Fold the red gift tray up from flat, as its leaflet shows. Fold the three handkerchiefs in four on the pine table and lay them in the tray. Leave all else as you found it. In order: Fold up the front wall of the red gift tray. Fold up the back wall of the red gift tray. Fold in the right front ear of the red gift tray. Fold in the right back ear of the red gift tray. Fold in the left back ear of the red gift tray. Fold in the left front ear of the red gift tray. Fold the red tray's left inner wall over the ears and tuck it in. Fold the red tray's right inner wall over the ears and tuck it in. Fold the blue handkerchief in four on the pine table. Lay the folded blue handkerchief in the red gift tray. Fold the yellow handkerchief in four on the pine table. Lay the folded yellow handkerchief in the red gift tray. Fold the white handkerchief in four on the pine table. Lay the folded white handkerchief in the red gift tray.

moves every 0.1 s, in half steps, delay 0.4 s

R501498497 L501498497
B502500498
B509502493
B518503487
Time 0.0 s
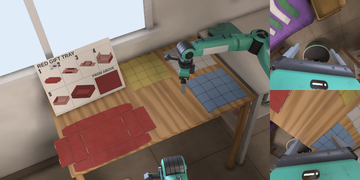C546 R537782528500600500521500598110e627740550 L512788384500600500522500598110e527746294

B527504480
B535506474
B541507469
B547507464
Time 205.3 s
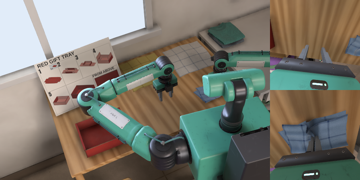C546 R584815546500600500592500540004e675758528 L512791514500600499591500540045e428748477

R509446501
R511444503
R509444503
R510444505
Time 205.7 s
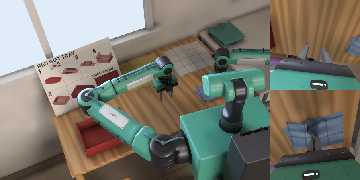C546 R585810546500600500592500540004e676756528 L512791514500600499591500540045e428748477

R512444505
R514446504e504470494
R512446505e501474497
R509452503e503480497
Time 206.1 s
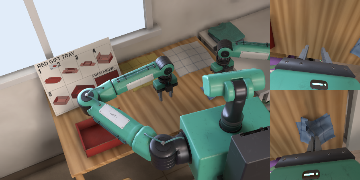C546 R587798547500600500591500541004e677752527 L512791514500600499591500540045e428748477

R509462501e503482497
R509472501e498494501
R504476501e498492501
Re498496501
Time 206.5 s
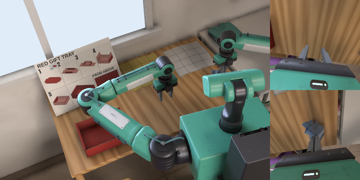C546 R589786549500600500591500541004e678746526 L512791514500600499591500540045e428748477

hold
R499496498
hold
hold
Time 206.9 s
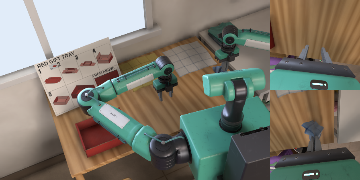C546 R591781549500600500591500541004e679743525 L512791514500600499591500540045e428748477

hold
hold
hold
hold
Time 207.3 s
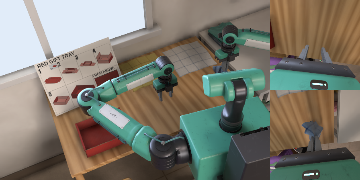C546 R591780549500600500591500541004e679743525 L512791514500600499591500540045e428748477

hold
hold
hold
hold
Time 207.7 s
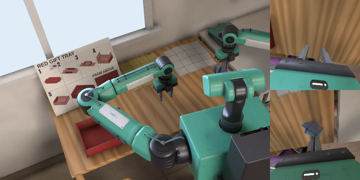C546 R591780549500600500591500541004e679743525 L512791514500600499591500540045e428748477

hold
hold
hold
hold
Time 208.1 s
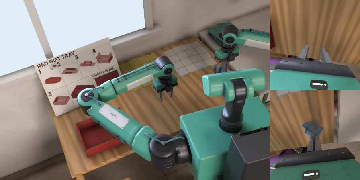C546 R591780549500600500591500541004e679743525 L512791514500600499591500540045e428748477

hold
R497502497
R494506496
R489512493
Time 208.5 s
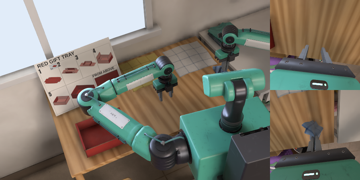C546 R591780549500600500591500541004e679743525 L512791514500600499591500540045e428748477

R485516492
R482520491
R480522490
R477524488
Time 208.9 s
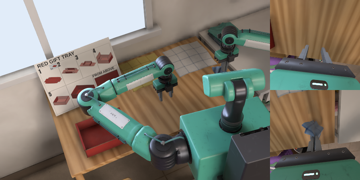C546 R590781549500600500591500541004e679743525 L512791514500600499591500540045e428748477

R477524488
R479524488
R479524488
R477524488
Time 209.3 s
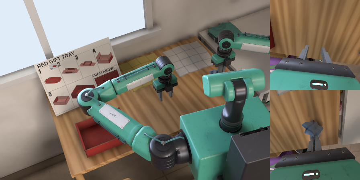C546 R586786547500600500591500540004e676745527 L512791514500600499591500540045e428748477

R477524488
R479524488
R477524488
R477524488
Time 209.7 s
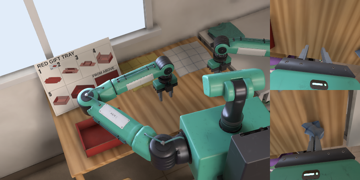C546 R581792545500600500591500541003e673748529 L512791514500600499591500540045e428748477

R477524488
R477522488
R477522488
R477522488
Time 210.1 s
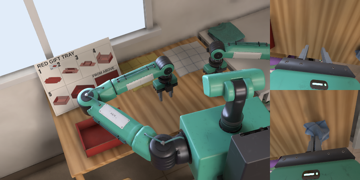C546 R576798543500600500591500541003e668750532 L512791514500600499591500540045e428748477

R477522486e476506510
R475522487
R475520487
R475520487
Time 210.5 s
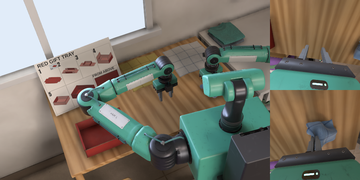C546 R571803540500600500591500541003e664753534 L512791514500600499591500540045e428748477

R475520489
R477516488
R482510489
R486506490
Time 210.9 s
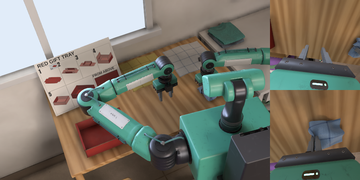C546 R566808538500600500591500540004e659755536 L512791514500600499591500540045e428748477

R489504493
hold
hold
hold
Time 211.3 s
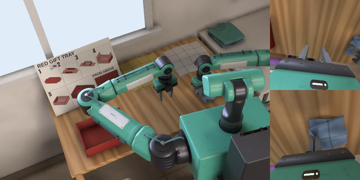C546 R561812536500600500591500541004e654757537 L512791514500600499591500540045e428748477

R499498496500502500511
R495498497500502500526
R492498496
R489498493500500500515
R489500491
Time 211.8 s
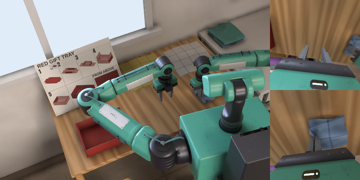C546 R560812535500600500591500541004e653757538 L512791514500600499591500540045e428748477

R487498494
R487494494
R489490493
R494482496
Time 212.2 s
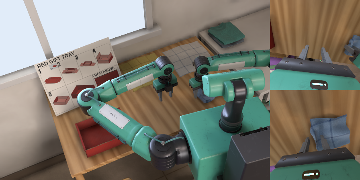C546 R558812535500600500592500540042e651758538 L512791514500600499591500540045e428748477

R497474499
R500462500
R507452502
R528452514500498500500e527474493
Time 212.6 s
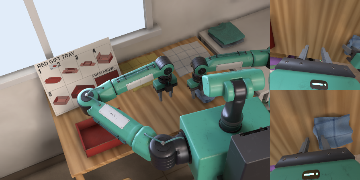C546 R555812533500600500592500540042e648757539 L512791514500600499591500540045e428748477

R549460528500494500500e546478487
R562470535500494500500e555484482
R565478538500494500500 L504500499
R565482540500494500500 L509498503
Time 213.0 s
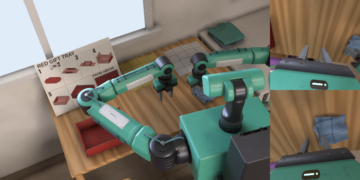C546 R555804534500600500592500540042e648754539 L512791514500600499591500540045e428748477

R566482542502494499500 L520498508
R566486542502492499500 L531500513
R565488544500492500500 L542502518
R561492547500488500500 L554502523
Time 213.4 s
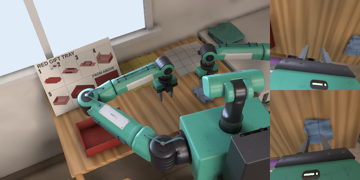C546 R568797541500600500590500544042e660750535 L512791514500600499591500540045e428749477

R560494548500482500500e534498481 L562502528
R558496551502478499500e530496482 L564502530
R554496552502478499500 L564504528503500501500
R548498545500482500500 L564506528
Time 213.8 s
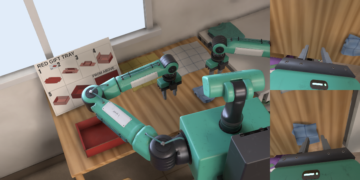C546 R582794551500600500587500549042e672750530 L518791517500600499591500540045e433748483

R539498538500484500500 L564504528
R528498529502488499500 L564508528
R518498517502492499500 L563510526e558502532
R509498508 L555510522e555500527
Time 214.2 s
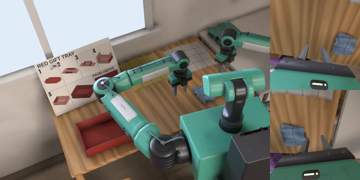C546 R595793562500600500579500561042e679750525 L532792524500600500591501541045e446748493

L545508517e547502521
L531506511
L521502508
L511502503
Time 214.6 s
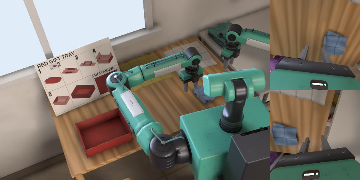C546 R602793569499600500573500569042e682750524 L546794530499600500591501540045e460748501

L504500499
hold
hold
hold
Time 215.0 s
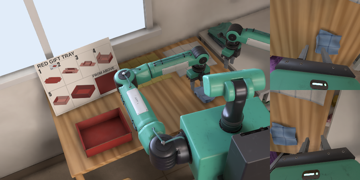C546 R602793570500600500573500569042e682750524 L554796534499600500591501541045e467748505

hold
R497496499 L497498499
hold
L497498497
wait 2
R496500495500496500500 L499498498502506499500
R495500491501490502500 L499498498502510499500
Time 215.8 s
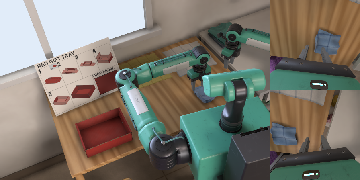C546 R602793570500600500573500569042e682750524 L555796534500600500591500540045e468748505

R491500486501486504500 L501500496504516499500
R491502484501484504500 L502502493506522498500
R489504480502478506500 L502502493505526496500
R486504475502472506503 L503502495505530496500
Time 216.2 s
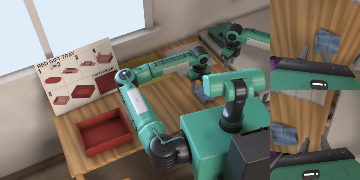C546 R602793570500600500572500570042e682750524 L555796534500600501592500539045e467748505

R485504473500472506500 L504502494506534498500
R486502475501472508500e505504496 L504502492508534498500
R486504475502472508500e505504496 L504502492508534498500
R485504473502472508500e505506496 L504502492508534498500
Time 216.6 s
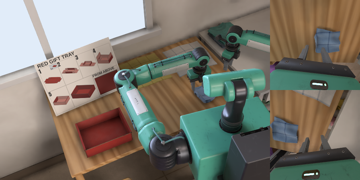C546 R600794567496600501562502579042e683752523 L555797533502600504597498524045e466749504

R486504475501472508500e505506496 L502502493506534498500
R486502475501472508500 L503502495505534496500
R486504475502472508500 L504502492507532496500
R485504473502472506500 L504502492508532498500
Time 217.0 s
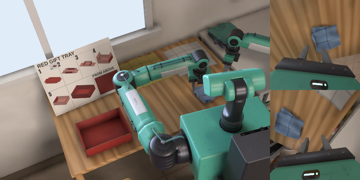C546 R597796561491600501543504590045e685753522 L556797532505600508600495498045e465750504

R487504473502472506500 L506502492508534498500
R486504475501472508500 L504502492506534498500
R486504475501472508500 L504502492506532498500
R488504475502472508500 L504502492507532496500
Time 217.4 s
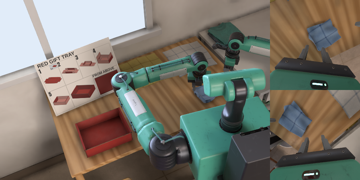C546 R594797556485599499522504597045e687754520 L557798531510599511596494472045e463752503

R488504475502472508500 L504502492507534496500e490504495
R486504477502472506500 L504502492508534498500
R486504477502472506500 L504502492508534498500
R487506479501472508500 L504504492506534498500
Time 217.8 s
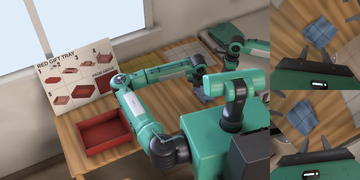C546 R591798551480598496501504600045e688756520 L559799530514598512586494448045e461754502

R489506480501472508500 L504502492506532498500
R489506480502472506500 L504504492507532496500
R486512475501482504500 L504504494507534496500
R480520471501492502500 L504506494508534498500
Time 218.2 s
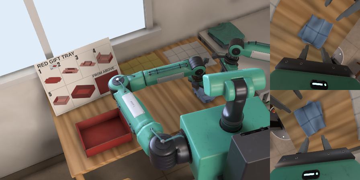C546 R588800546477597493479502598045e688758519 L560800529520597513569496428045e459755501

R481530473 L508522493504520499500
R483534478e492510507 L512540492
R486532483 L511542494e509522503
R487526487 L510536497500500500500
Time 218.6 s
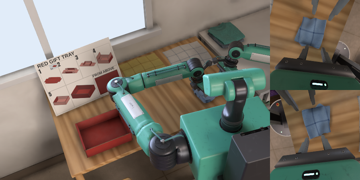C546 R586802542474596489461500592045e688760519 L561801528525596512548498412045e457757500

R490518489 L508524498
R493514490 L503520497
R496506495 L501508497
L499502498
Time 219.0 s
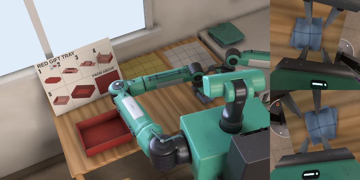C546 R582809537474596488460500592045e686762520 L563809527527596511540499408045e459762501

hold
hold
hold
R499500498
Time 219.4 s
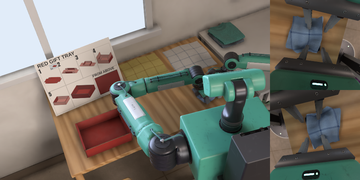C546 R581813536474596488460500592045e686764521 L565813527527596511540499408045e460764501

R499504498 L499502498
R499504498 L499504498
R499504498 L499504498500500500500
R497504499 L497502497
R497504499
R499504498 L497504499
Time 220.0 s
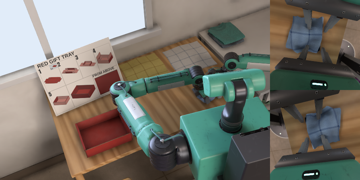C546 R581813536474596489460500592045e686764520 L565813527527596512540500408045e460764501

R499504498 L499504498
R499506498
hold
hold
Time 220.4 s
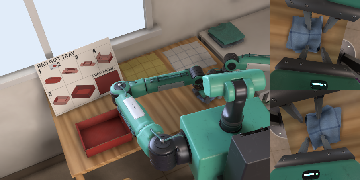C546 R581815536474596489460500592045e686764520 L565813527527596512540500408045e460764501

R499504498
hold
R499504498498500501495 L499504498498500501495
L497504499
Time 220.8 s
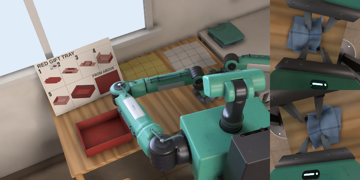C546 R581815536473596489460499592044e686765520 L565813527527596512540500408045e460764501

R499504498499500498494 L497504499497500499492
L498500501499500498500
R499504496497500499492 L498498501500500500494
R499504498
R497504499499500498494 L498500501500500500492
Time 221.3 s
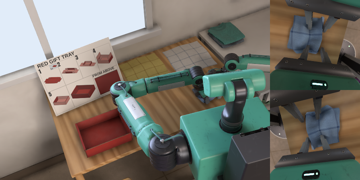C546 R581815536473596489460499592034e686765520 L565814527526596512540500408034e460764501

L496502501
R499504498500500500494 L496504501500500500494
R499504498498500501500 L498504501
R499504498497500499492 L498504501500500500493
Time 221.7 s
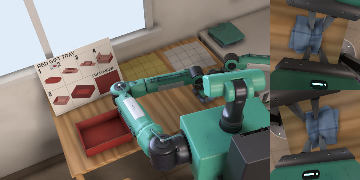C546 R581815536473596489460499592021e686765520 L564814527527596511540500408020e460765501

R497504499 L498506501
R497504499
R497504499500500500500 L496504501
hold
